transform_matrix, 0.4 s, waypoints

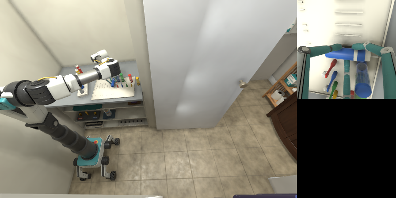R 531 -333 46, -17 1 -99, 87 -47 -15, 32, tips 0 -20 199, 18 11 199, -23 15 203. Base. Camera -407 -776 998, 59 7 -81, -2 -100 -9
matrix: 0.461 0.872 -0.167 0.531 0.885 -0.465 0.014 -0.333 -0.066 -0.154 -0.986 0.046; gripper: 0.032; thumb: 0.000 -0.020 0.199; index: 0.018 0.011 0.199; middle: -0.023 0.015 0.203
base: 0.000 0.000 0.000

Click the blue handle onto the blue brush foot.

matrix: 0.072 0.991 -0.115 0.524 0.961 -0.038 0.273 -0.294 0.266 -0.130 -0.955 0.125; gripper: 0.018; thumb: 0.000 -0.011 0.197; index: 0.008 0.010 0.196; middle: -0.005 0.002 0.198
